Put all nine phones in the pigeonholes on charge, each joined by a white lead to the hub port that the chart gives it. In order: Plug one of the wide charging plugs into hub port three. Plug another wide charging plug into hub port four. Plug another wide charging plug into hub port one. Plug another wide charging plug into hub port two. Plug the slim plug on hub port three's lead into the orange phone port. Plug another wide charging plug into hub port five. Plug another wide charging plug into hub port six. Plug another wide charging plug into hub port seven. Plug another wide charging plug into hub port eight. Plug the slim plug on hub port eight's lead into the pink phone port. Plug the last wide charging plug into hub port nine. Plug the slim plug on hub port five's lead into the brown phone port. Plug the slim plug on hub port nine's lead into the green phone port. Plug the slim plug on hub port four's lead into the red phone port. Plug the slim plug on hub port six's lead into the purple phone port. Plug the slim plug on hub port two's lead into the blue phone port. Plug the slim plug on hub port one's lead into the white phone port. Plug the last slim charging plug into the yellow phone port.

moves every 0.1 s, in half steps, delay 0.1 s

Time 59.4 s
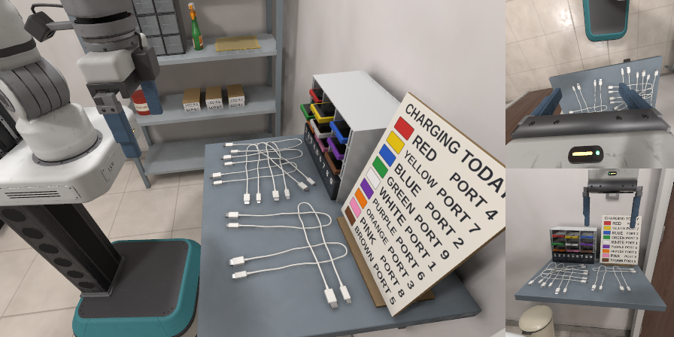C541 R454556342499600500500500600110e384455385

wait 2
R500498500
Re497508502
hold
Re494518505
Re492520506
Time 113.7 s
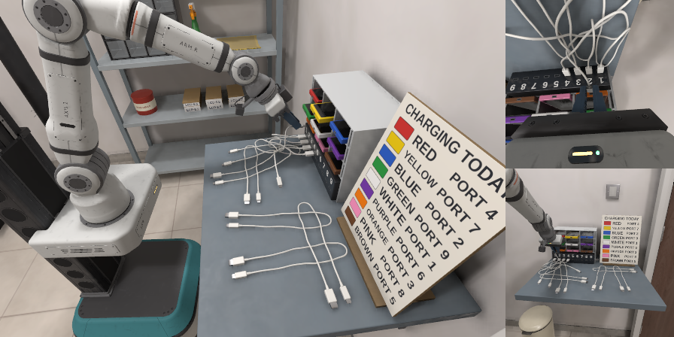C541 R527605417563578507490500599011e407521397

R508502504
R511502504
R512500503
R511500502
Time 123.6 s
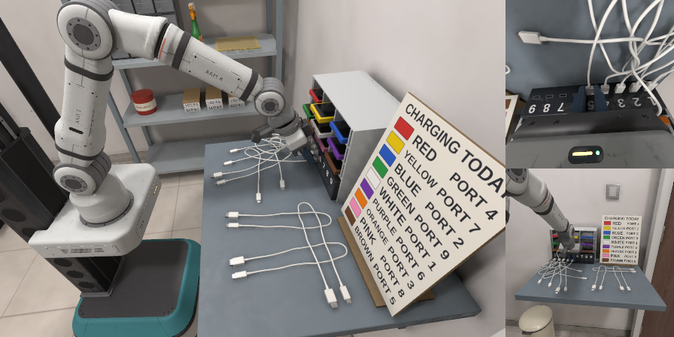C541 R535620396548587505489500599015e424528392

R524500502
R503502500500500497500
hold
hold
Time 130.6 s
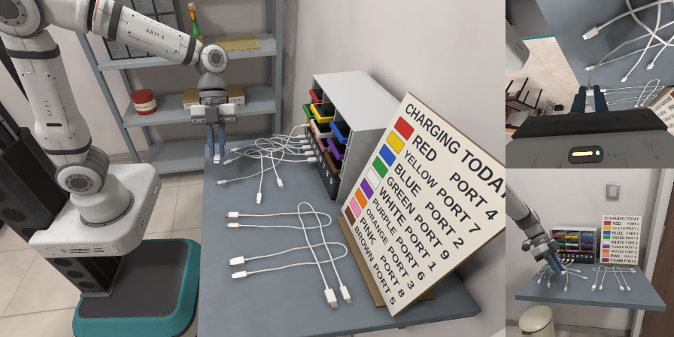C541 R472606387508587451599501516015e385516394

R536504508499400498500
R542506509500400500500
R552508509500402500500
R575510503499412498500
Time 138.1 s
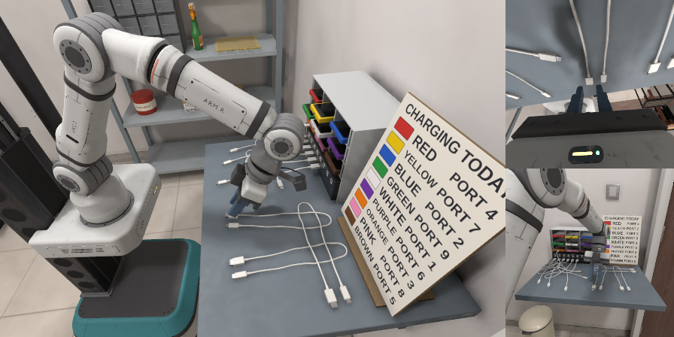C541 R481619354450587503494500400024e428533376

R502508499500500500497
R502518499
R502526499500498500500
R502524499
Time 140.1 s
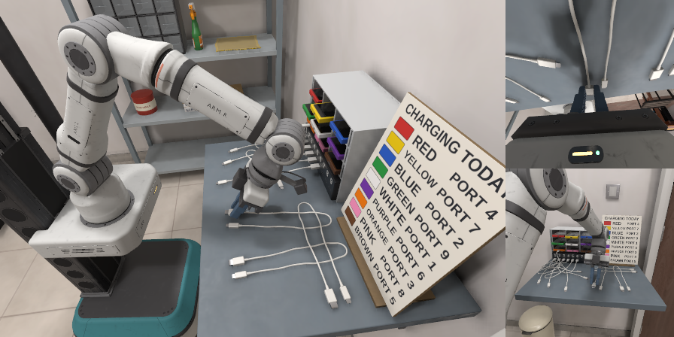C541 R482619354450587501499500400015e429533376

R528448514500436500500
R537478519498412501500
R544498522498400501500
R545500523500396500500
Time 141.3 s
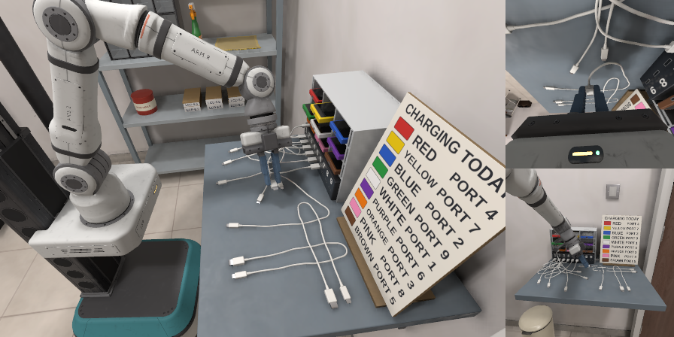C541 R508613368521587454591500542015e412523392

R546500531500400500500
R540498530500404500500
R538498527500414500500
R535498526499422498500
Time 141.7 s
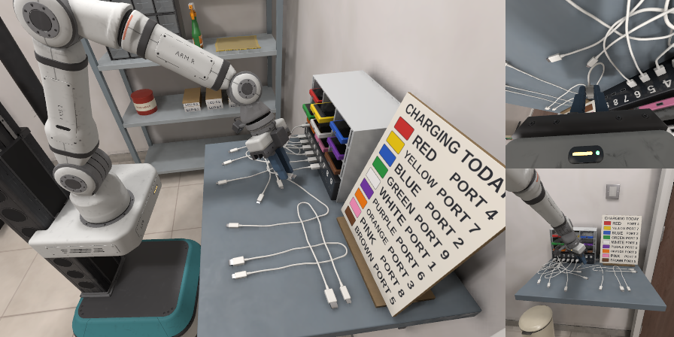C541 R518613375546587480539500592015e408521390

R534500525499428498500
R541514524500430500500
R551528524500434500500
R548538517500456500500
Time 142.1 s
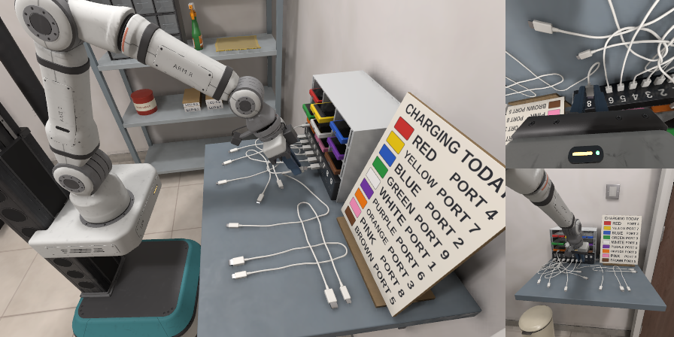C541 R525616380550587501498500600015e414524387

R534532509500480500500
R517518502
R506508501
hold
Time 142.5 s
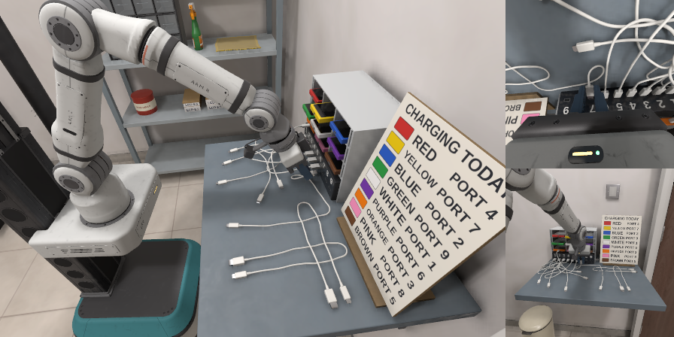C541 R530620381549587506489499599015e420526386

hold
R500498500498500504500
R501500502498500507500
R502502503498500514500
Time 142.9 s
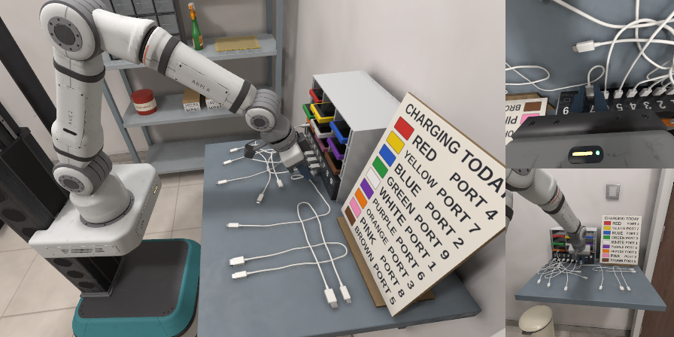C541 R530620381547588505489500599015e420527386

R502504503499500518500
R501502502499502518500
R501502502500502513500
R501500502499500506500
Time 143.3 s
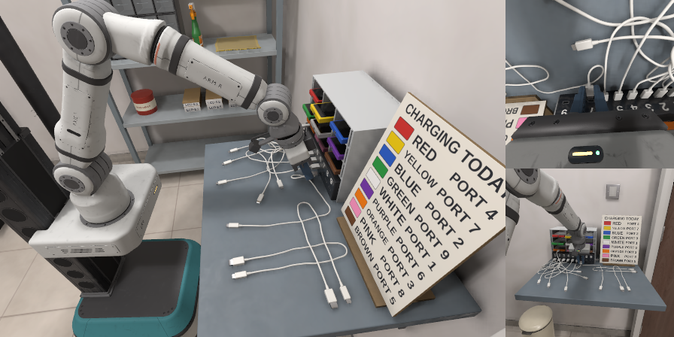C541 R531621381537593504490500600015e424529387

hold
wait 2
R502500499
R507500500
R510498500
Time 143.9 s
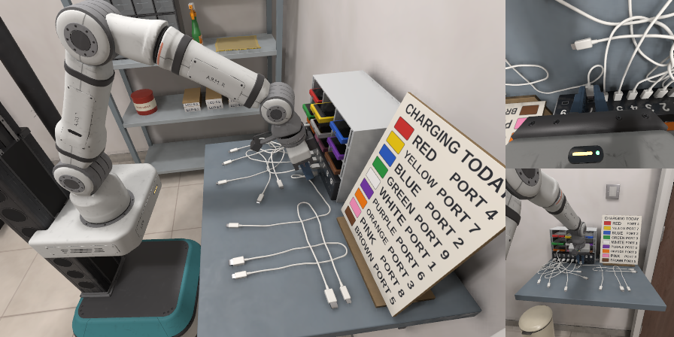C541 R531621381537593504490500599015e425529387

R511498502
R511498502
R513500500
R513500500
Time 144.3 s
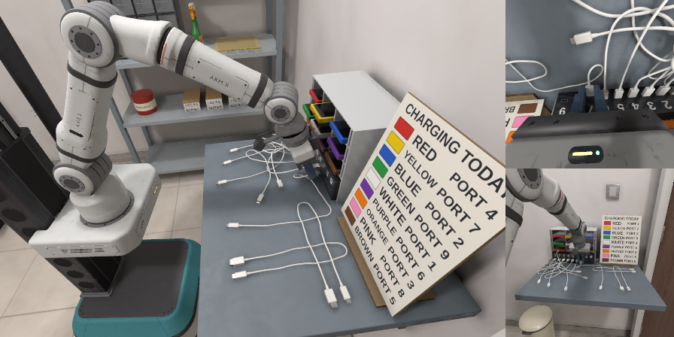C541 R533621382536593504490500599015e427531387

R511500502
R511500502
R514500502
R518500501
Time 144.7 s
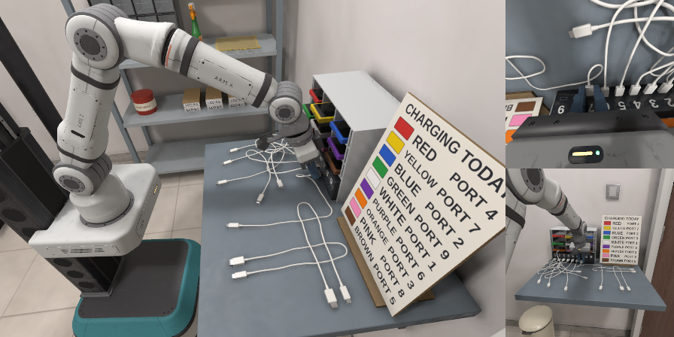C541 R535621382536593504490500599015e429532387

R522500503
R525500503
R527502502
R525502503
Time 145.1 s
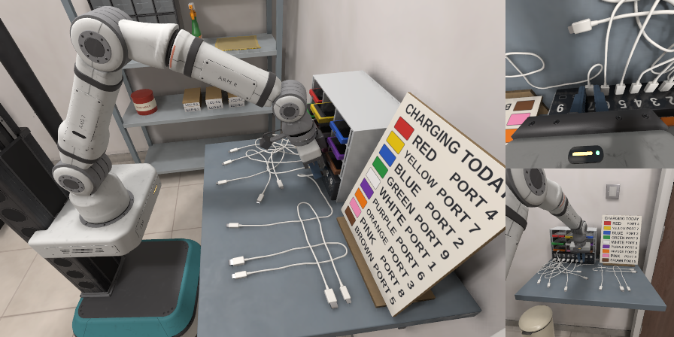C541 R536621382534594503490500599015e431533387

R503502500500500500500
R503502500500500497500
hold
R503502500500500497500
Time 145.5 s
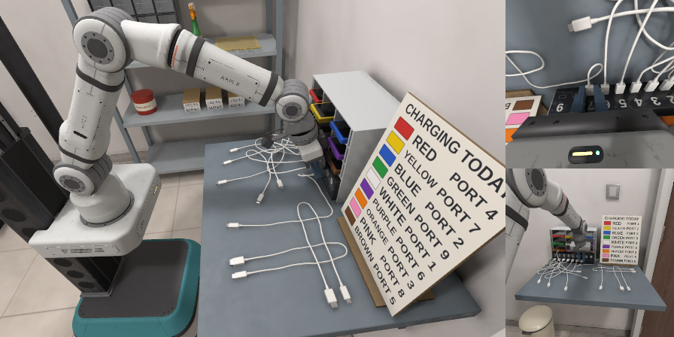C541 R537621382534594504490500599015e430533387

hold
hold
R500500500500500500500
hold
hold
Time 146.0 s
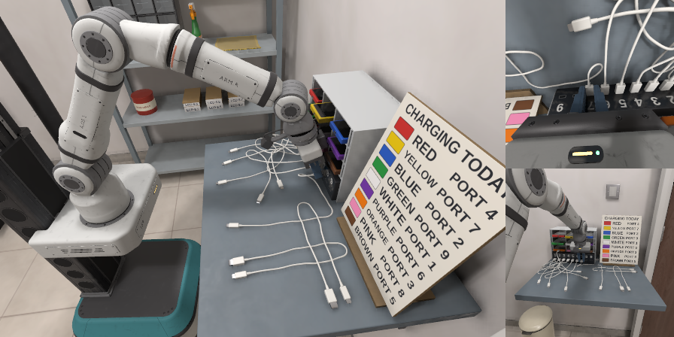C541 R537620382534594503490500599015e430533387

hold
R500500500500500500510
R500500500500500500506
hold
hold
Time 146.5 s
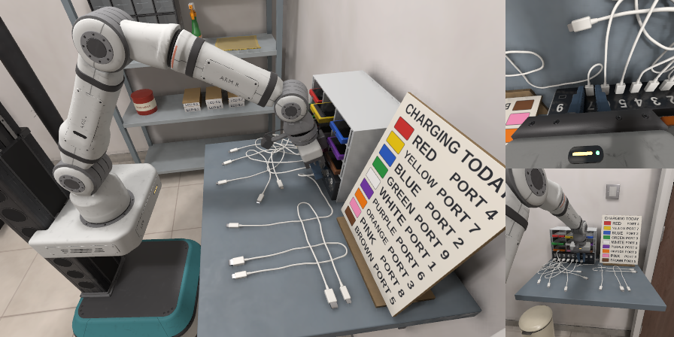C541 R537621382534594503490500599021e430533387

hold
R497490500500500497500
R493478498501500494500
R486466475501512494500
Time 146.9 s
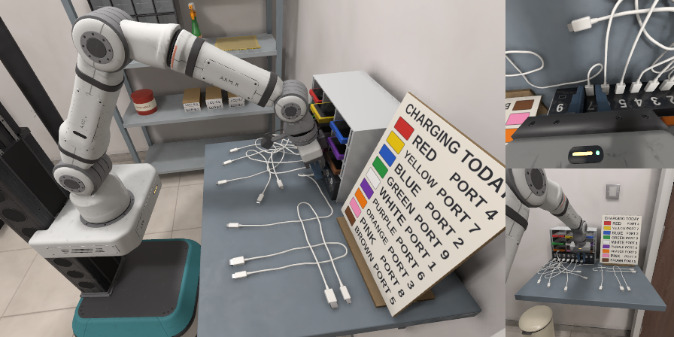C541 R536619382535594504490500599021e429532387

R482462446499530496503
R483470415499548496500
R487486397501558494500
R490498384500564493500
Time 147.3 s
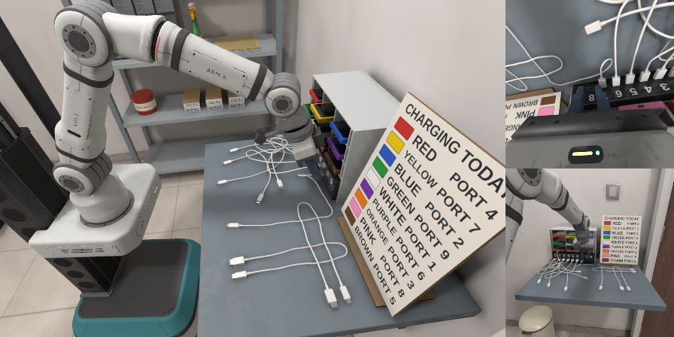C541 R533613370538592495514500599024e424529384

R491500382498566494500
R489500383496566495500
R491500382496566495500
R490500384495566494500
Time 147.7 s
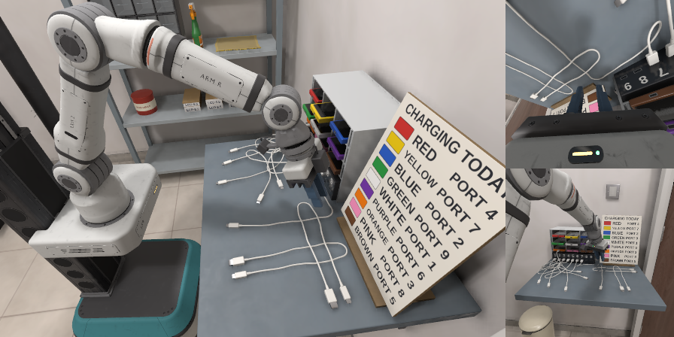C541 R531613346535591476556500583024e426531379

R489500386494566495500
R489498386495566496500
R487500384493566498500
R489508393493562498500
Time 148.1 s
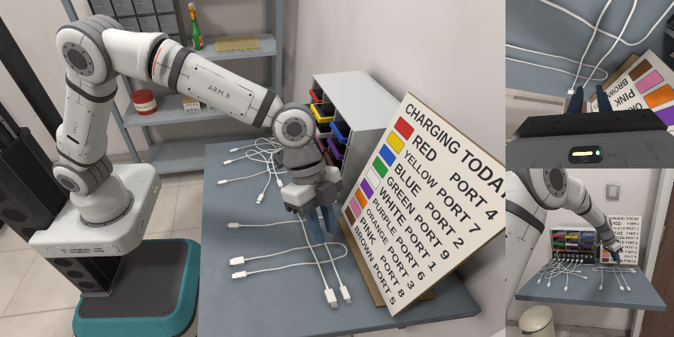C541 R530613322523589459588500548024e433536372

R489518406493556498500
R493528435496538498500
R497532470497518500500
R498524494
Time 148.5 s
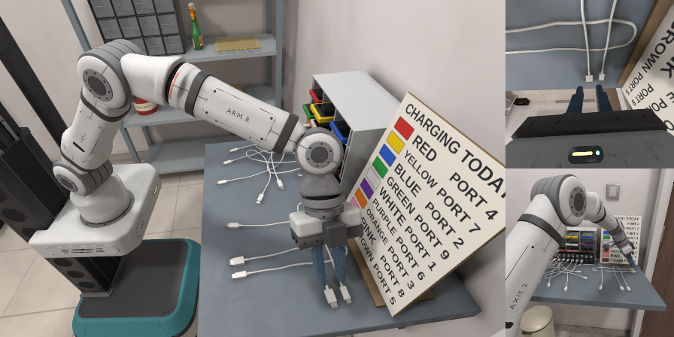C541 R528617305509587451599500517024e439544366

hold
R500502500500500500500
hold
R500500500500500500496
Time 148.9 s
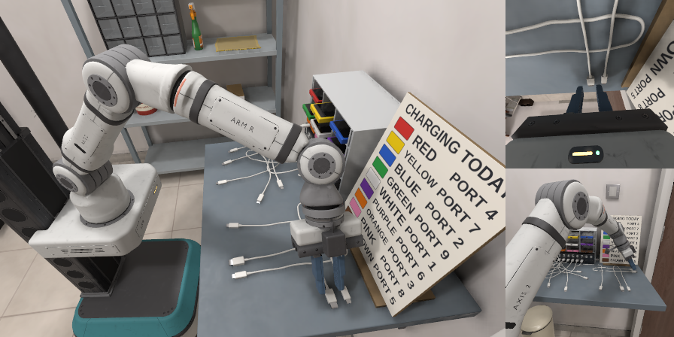C541 R528619305508586450599500516024e440544366

R500506500
R503514500
R504524499
R503526500
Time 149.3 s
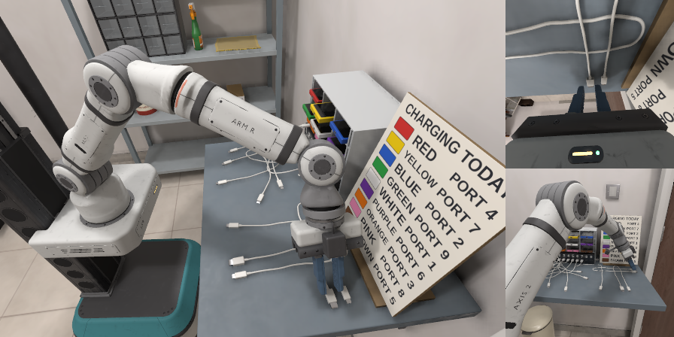C541 R528621305508586450599500516020e441545366

R500520500
R500514500
R500508500
R500504500
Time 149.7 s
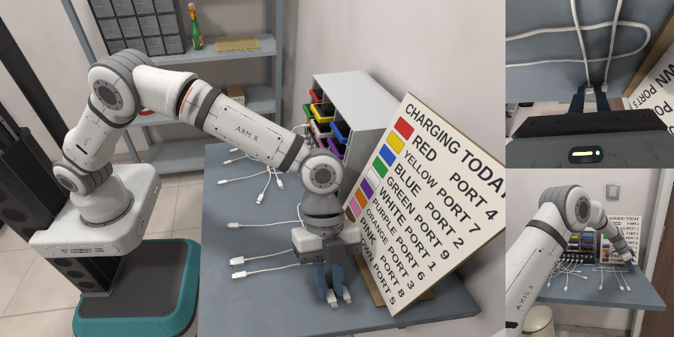C541 R529625305508586450599500516020e442546365

R500502500500500500480
hold
hold
hold
hold
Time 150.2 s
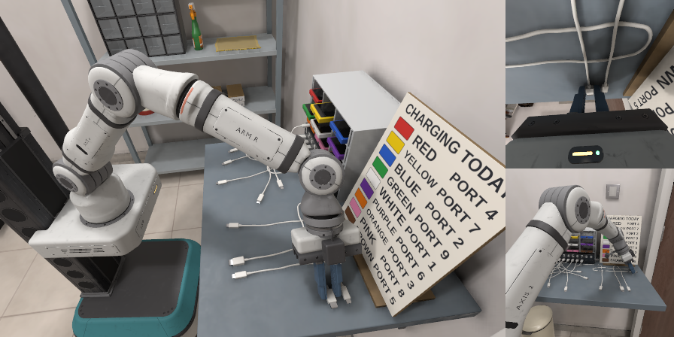C541 R528625305508586450599500516015e442546365

hold
R500488500
R500468500
R500434500
R500410500502498499500
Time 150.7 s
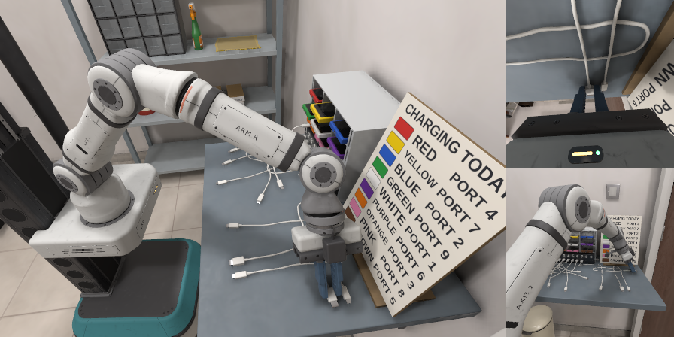C541 R528622305508586450599500516015e440544366

R500398510500492500500
R498406524500484500500
R499444561500462500500
R497488592500440500500
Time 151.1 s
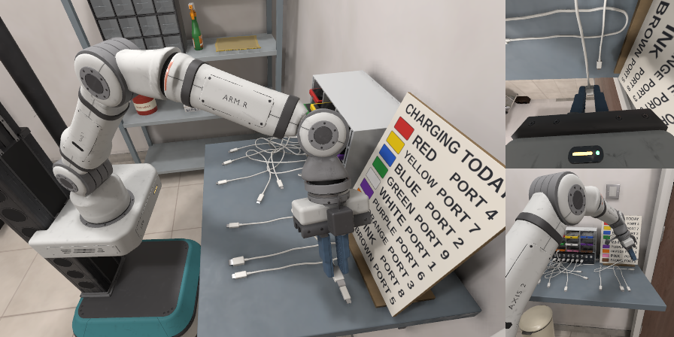C541 R528602308512587451597500524015e434538370

R496514614500428500500
R495520616500426500500
R496522614500426500500
R494522615500426500500
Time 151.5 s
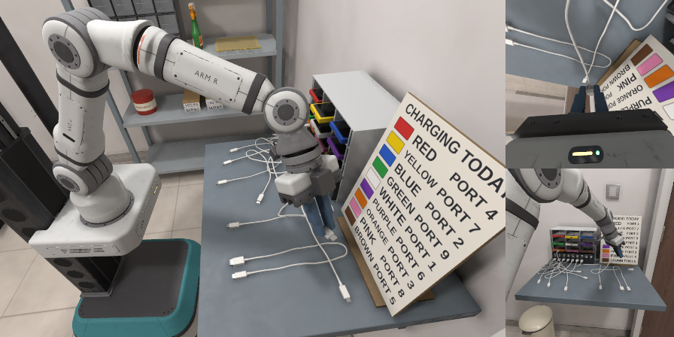C541 R527605331534586463574500568015e421528378

R495522616501428502500
R495520616501428502500
R495522616501426502500
R493524613500428500500
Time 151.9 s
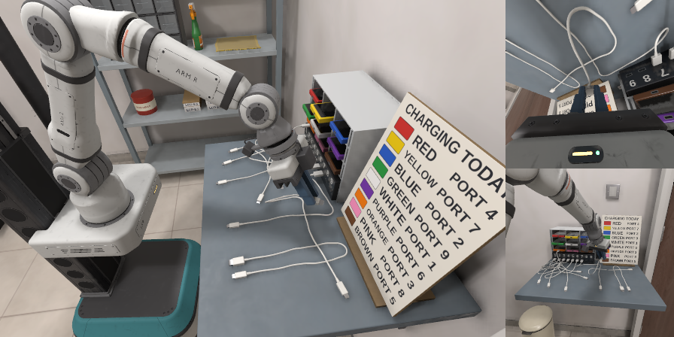C541 R526610357548587487524500597015e414524383

R507534598500438500500
R521542577500452500500
R529544545501472502500
R526532518
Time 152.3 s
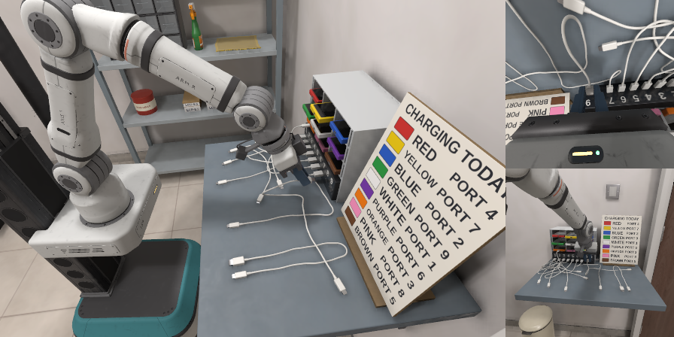C541 R528617373550587504491501600015e418526384

R517516502
hold
R500500500
hold
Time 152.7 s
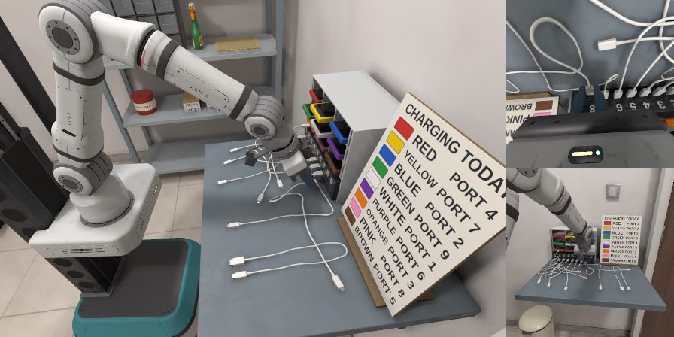C541 R531620374550587505489500599015e420527384

hold
hold
hold
R503500500
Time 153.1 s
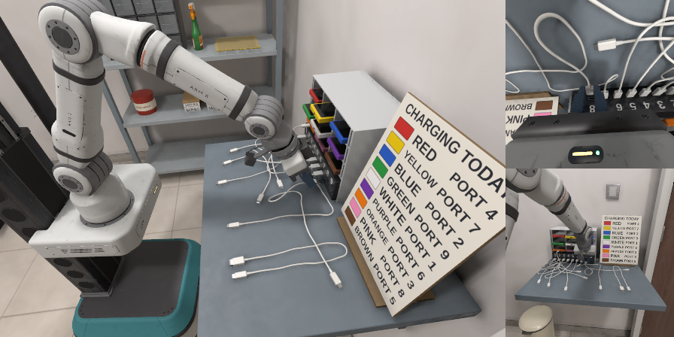C541 R531620374549587505490500599015e420527384

R507500502
R511500504
R512498506
R512498503
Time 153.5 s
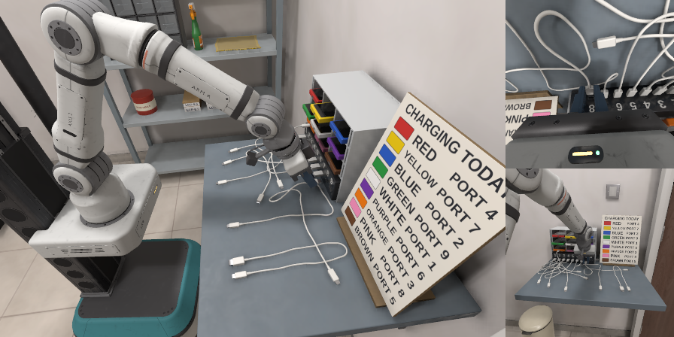C541 R532620374549587505490500599015e422528384

R511500502
R513500500502500499500
R513498500
R513498500
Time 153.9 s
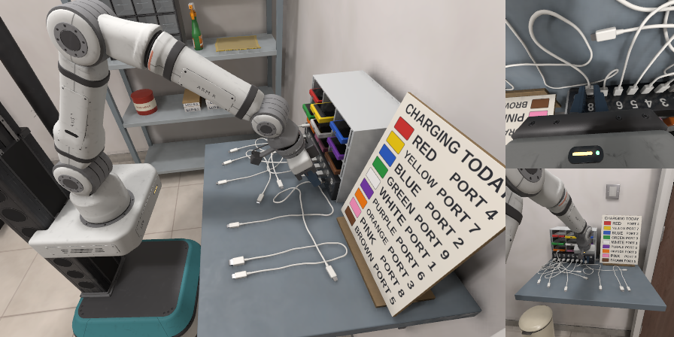C541 R535620375550587506489500599015e424529384

R511500502
R511500502
R515500504
R517500502
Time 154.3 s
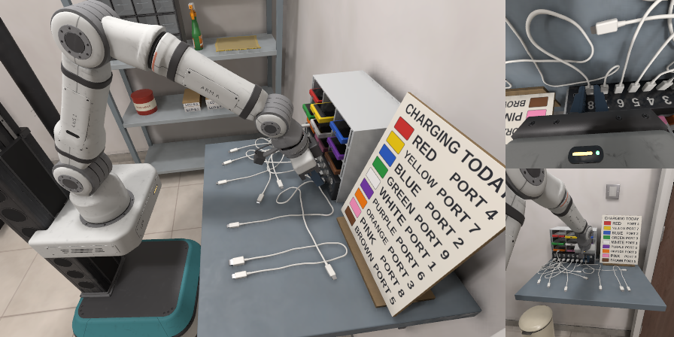C541 R536620375549587505490500599015e425530384

R520500503
R520500503
R522500503
hold
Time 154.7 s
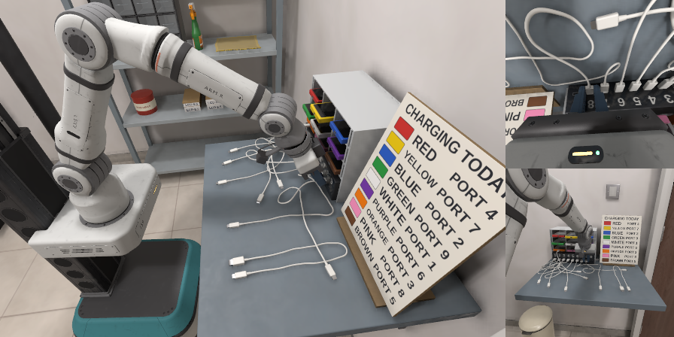C541 R537620375548588505489500599015e427531384

R503502500500500497500
hold
R504500502
hold
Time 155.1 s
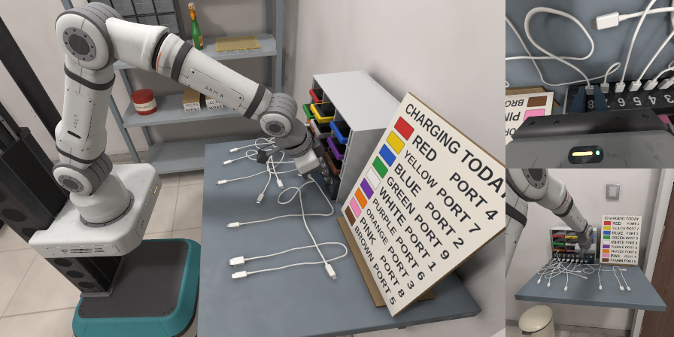C541 R537620375548587506489499599015e426530384

hold
hold
hold
hold
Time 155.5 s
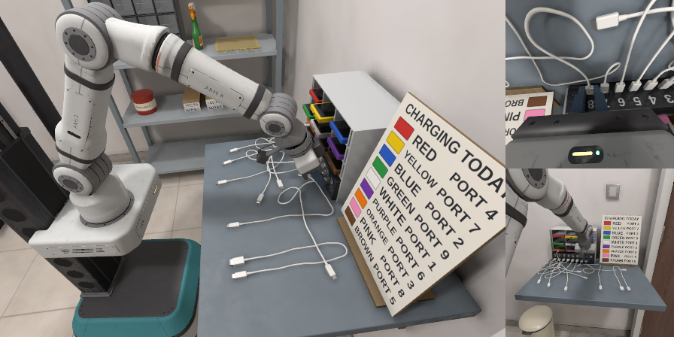C541 R537620375548587505490500599015e426530384

R500500500500500500500
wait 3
R500500500500500500510
R500500500500500500506
hold
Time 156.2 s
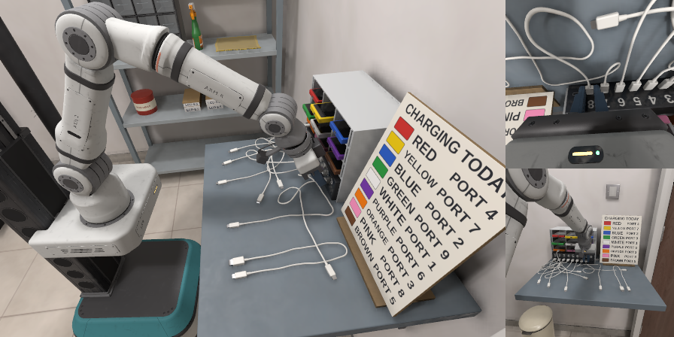C541 R537620375548587505489500599015e426530384

hold
R500496500
R494484499500500497500
R486470491499506496500
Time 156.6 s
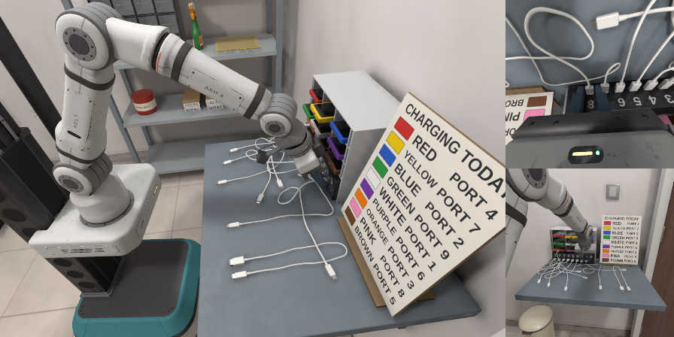C541 R538620375548587505489500599021e425530384

R480464460500526497500
R479468426500548500500
R487482397500568500500
R490494384500580500500
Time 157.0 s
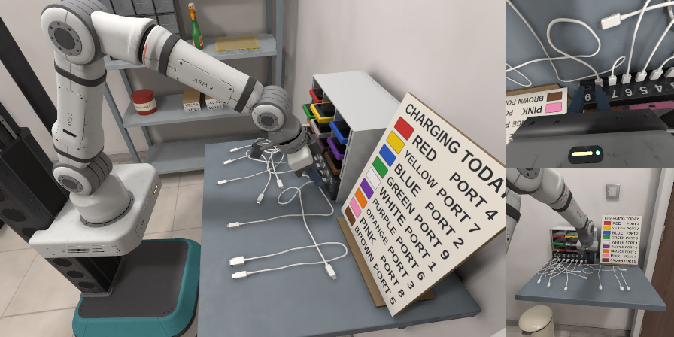C541 R534613365550587494512500599021e421527383

R494502376500584500500
R493502375500584500500
R491500376500584500500
R491502379500584500500
